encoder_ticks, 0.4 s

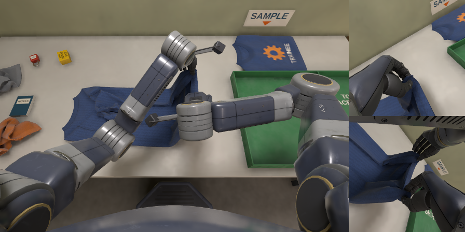R joints 20 66 -97 124 29 -115 90, 359 -72 182, 0 -21 -98, 100 -1 1, 2, tips 16 42 123, 21 60 126, 4 58 125, -12 52 122, -28 54 109. L joints -15 41 -26 82 2 -84 44, 553 -72 183, 0 -21 -98, -100 0 0, 5, tips 17 -41 122, 20 -61 125, 5 -60 125, -13 -56 122, -28 -57 109. Torso joints 639. Base. Head 0 62. Camera 99 -5 681, 47 0 -88, 0 -100 0
2272,2796,944,3461,2378,740,3068,2,16,42,123,21,60,126,4,58,125,-12,52,122,-28,54,109,1877,2518,1757,2982,2065,1089,2553,5,17,-41,122,20,-61,125,5,-60,125,-13,-56,122,-28,-57,109,639,0,0,2048,2048,2754

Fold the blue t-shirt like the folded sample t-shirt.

2274,2796,944,3462,2377,740,3067,0,18,62,113,21,45,121,4,51,122,-12,52,122,-28,54,109,1876,2518,1757,2981,2065,1089,2553,0,17,-59,114,20,-48,120,5,-53,122,-13,-55,121,-28,-57,109,639,4,103,2048,2048,2754
